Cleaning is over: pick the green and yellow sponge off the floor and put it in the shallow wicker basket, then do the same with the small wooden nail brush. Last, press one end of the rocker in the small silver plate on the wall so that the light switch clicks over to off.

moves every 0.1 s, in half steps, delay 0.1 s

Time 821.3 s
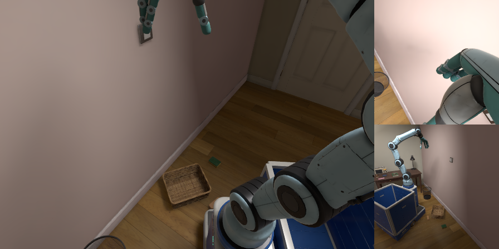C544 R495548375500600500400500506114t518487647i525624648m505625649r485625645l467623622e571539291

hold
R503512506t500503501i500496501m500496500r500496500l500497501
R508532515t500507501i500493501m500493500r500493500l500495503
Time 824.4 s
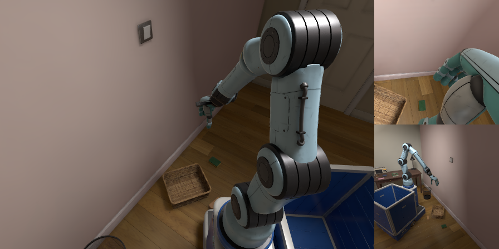C544 R528686444501600495480505598078t518508648i525603650m505604649r485604645l468603631e550544349

R525620556503538495500e471564620
R527620557503538495500e472574614
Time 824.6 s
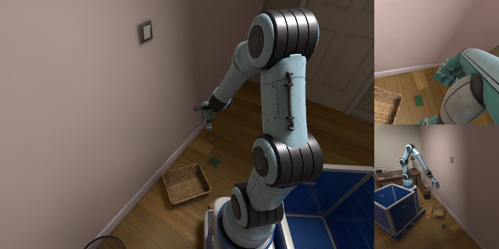C544 R530697449502600495492505600078t518508648i525603650m505604649r485604645l468603631e547549361

R528620555505534496500e476584607
R528620555506534497500
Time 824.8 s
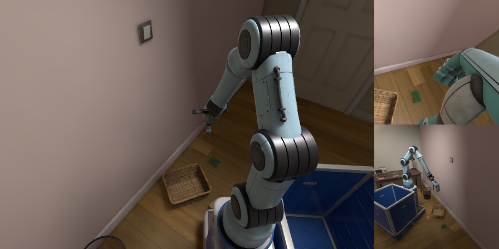C544 R533708453503600495503505600078t518508648i525603650m505604649r485604645l468603631e546556370

R528620555505532498500
R528620555505530498500
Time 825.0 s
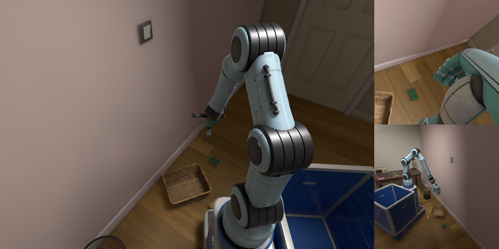C544 R536718458503600496513504599078t518508648i525603650m505604649r485604645l468603631e544564380

R529620553505530498500
R527620552505528498500
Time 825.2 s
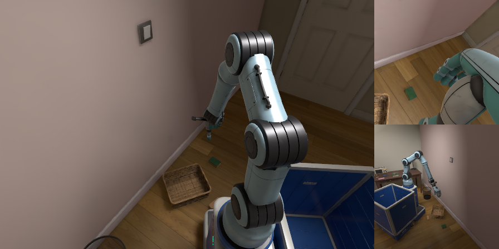C544 R538729462503600496522503597078t518508648i525603650m505604649r485604645l468603631e543572389

R529622553506528501500
R529622553506526501500
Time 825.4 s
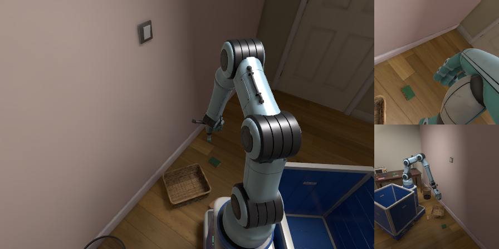C544 R541740467503600497530502595078t518508648i525603650m505604649r485604645l468603631e542581397

R529622553504526500500
R529622553504524500500
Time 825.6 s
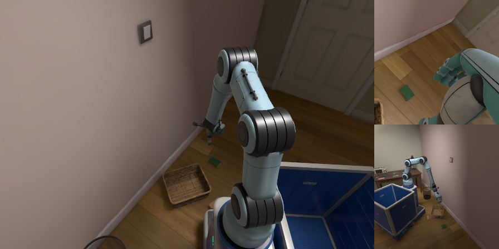C544 R544750471503600497538502593078t518508648i525603650m505604649r485604645l468603631e541591405

R528620555504524502500
R527622552504522502500
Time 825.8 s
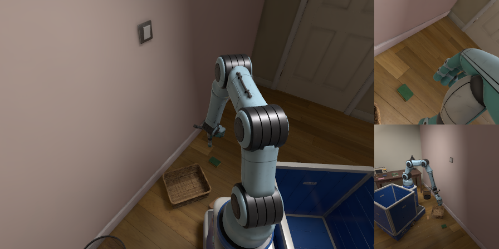C544 R547761476502600497544501590078t518508648i525603650m505604649r485604645l468603631e541601412

R526622554504522502500
R529622553504520500500
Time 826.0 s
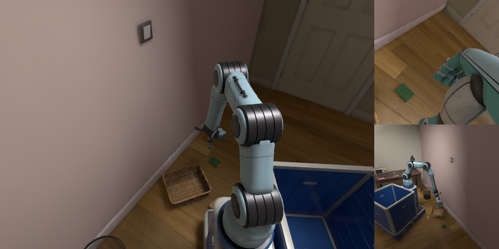C544 R549772480502600498550501587078t518508648i525603650m505604649r485604645l468603631e542611418

R529622553504518500500
R529622553504518502500
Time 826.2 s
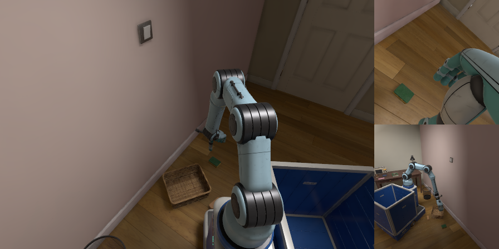C544 R552782485501600498555501584078t518508648i525603650m505604649r485604645l468603631e543622423

R528620555504516502500
R528620555504514502500
